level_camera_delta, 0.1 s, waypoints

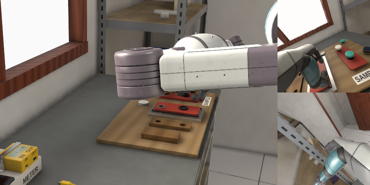R 200 120 1694, -58 39 72, 80 10 59, 119, tips 21 -14 152, 30 130 154, 6 130 155. L 181 473 1332, -11 97 20, 95 17 -27, 19, tips 24 -31 132, 26 -85 134, 9 -55 80. Camera 535, 1 32 95, 100 -4 0

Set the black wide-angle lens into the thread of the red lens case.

R500500500500500500500t500500500m500500500 L520488574521503511505t500502501i499496501m500500510
